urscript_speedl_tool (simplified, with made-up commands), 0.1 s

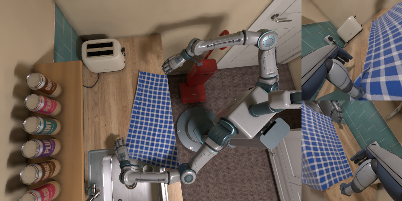R 130 990 423, -19 98 6, -84 -13 -52, 70, tips 15 5 122, 21 89 123, 4 90 123, -13 90 120, -28 91 103. L -175 1150 -44, -16 91 38, 28 41 -87, 84, tips 13 4 122, 21 -94 122, 4 -94 123, -13 -95 119, -28 -94 102. Camera 1358, 0 98 22, 100 0 0

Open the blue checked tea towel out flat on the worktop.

right: speedl(in_tool([0.000, 0.000, 0.000, 0.00, 0.00, 0.00]), a=5)
right: rq_move(64)
right: set_thumb([0.000, 0.000, 0.000])
right: set_index([0.000, 0.000, 0.000])
right: set_middle([0.000, 0.000, 0.000])
right: set_ring([0.000, 0.000, 0.000])
right: set_little([0.000, 0.000, 0.000])
left: speedl(in_tool([-0.002, -0.001, -0.010, 0.00, 0.00, 0.00]), a=5)
left: rq_move(71)
left: set_thumb([-0.078, 0.168, 0.044])
left: set_index([0.001, 0.092, 0.010])
left: set_middle([-0.001, 0.036, 0.000])
left: set_ring([0.000, 0.047, 0.001])
left: set_little([0.002, 0.034, 0.011])
